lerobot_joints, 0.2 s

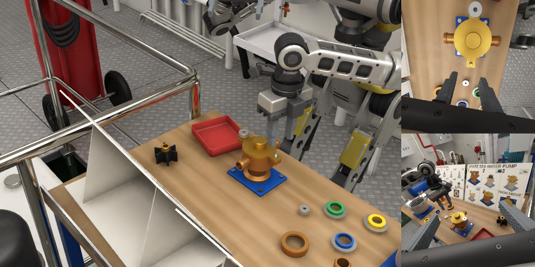R joints 40 36 -16 142 -128 78 24, 423 -97 339, 73 61 -29, 64 -77 -1, 110. L joints 84 32 -74 75 -99 101 -57, 538 191 165, 0 0 -100, -99 14 0, 40. Torso joints 392. Base. Camera 1190 721 777, -50 -63 -59, -78 63 -1
{"right_j1.pos": 39.9, "right_j2.pos": 35.9, "right_j3.pos": -15.5, "right_j4.pos": 142.3, "right_j5.pos": -128.0, "right_j6.pos": 77.9, "right_j7.pos": 24.2, "right_grip.pos": 100, "left_j1.pos": 83.5, "left_j2.pos": 32.0, "left_j3.pos": -73.7, "left_j4.pos": 75.2, "left_j5.pos": -99.0, "left_j6.pos": 100.9, "left_j7.pos": -56.6, "left_grip.pos": 36, "t1.pos": 392.1, "forward.pos": 0.0, "left.pos": 0.0, "turn_left.pos": 0.0}

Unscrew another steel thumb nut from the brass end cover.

{"right_j1.pos": 39.8, "right_j2.pos": 35.9, "right_j3.pos": -15.5, "right_j4.pos": 142.3, "right_j5.pos": -128.0, "right_j6.pos": 77.8, "right_j7.pos": 24.2, "right_grip.pos": 100, "left_j1.pos": 84.0, "left_j2.pos": 28.6, "left_j3.pos": -74.4, "left_j4.pos": 74.5, "left_j5.pos": -98.8, "left_j6.pos": 100.7, "left_j7.pos": -63.3, "left_grip.pos": 36, "t1.pos": 392.0, "forward.pos": 0.0, "left.pos": 0.0, "turn_left.pos": 0.0}
